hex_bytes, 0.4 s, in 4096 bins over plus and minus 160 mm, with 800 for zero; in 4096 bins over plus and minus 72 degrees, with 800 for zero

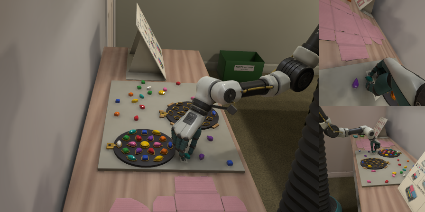R 133 682 922, 0 100 0, -69 0 -73, 12, tips 15 27 125, 15 66 126, 7 43 74, -10 40 66, -21 39 59. Base. Camera 1510, 3 49 87, 100 -6 0

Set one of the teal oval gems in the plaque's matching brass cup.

8007F680B800800800FFF80087C80180B783805800800800800800800800800800800800800
